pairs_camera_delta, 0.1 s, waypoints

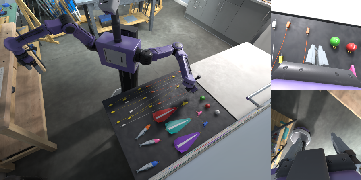R -733 -148 922, -1 59 81, -93 -30 21, 94. L 495 2 1076, 53 29 80, 42 73 -54, 11. Base. Camera 934, 1 -59 -81

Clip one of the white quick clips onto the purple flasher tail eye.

R: position x=+0 y=+0 z=+0 | L: position x=-29 y=+13 z=-69 rotation rx=+0.5 ry=+3.3 rz=+4.1 grip=-11 | base forward=+0 left=+0 turn_left=+0.0
